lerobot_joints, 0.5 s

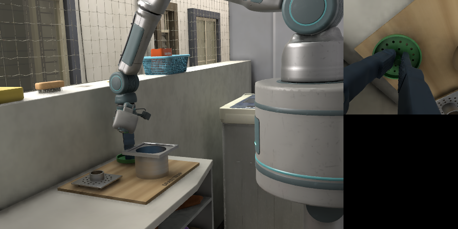R joints 15 66 86 4 31 -48, 606 -145 879, -3 5 -100, -49 87 6, 11. Torso joints 384. Camera 82 1014 1232, 30 -94 -17, -95 -30 -4
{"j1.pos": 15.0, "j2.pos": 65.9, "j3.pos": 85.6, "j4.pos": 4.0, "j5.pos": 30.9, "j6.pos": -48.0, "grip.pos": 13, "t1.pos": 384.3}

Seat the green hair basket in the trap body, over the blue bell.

{"j1.pos": 12.6, "j2.pos": 52.6, "j3.pos": 98.3, "j4.pos": 4.2, "j5.pos": 32.7, "j6.pos": -45.8, "grip.pos": 0, "t1.pos": 384.5}
